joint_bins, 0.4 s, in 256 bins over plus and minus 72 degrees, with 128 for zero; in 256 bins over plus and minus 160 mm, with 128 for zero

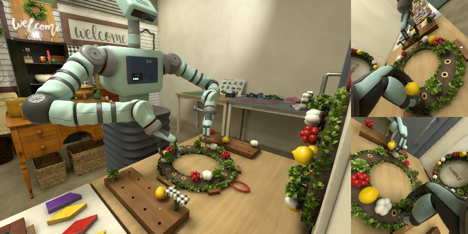R joints 37 53 -58 120 55 -65 51, 399 -121 80, 0 0 -100, 76 65 0, 29, tips 13 18 104, 18 60 106, 3 59 105. L joints 38 55 -56 116 68 -58 26, 396 125 80, 0 0 -100, -57 82 0, 29, tips 13 -19 104, 17 -61 105, 3 -61 105. Torso joints 329. Base. Camera 824 -509 396, -68 68 -27, 71 71 0

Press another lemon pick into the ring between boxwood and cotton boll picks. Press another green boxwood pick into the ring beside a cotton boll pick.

126 126 127 125 125 131 126 46 128 128 128 128 128 128 128 128 128 126 127 127 126 125 131 126 46 128 128 128 128 128 128 128 128 128 128 128 128 128
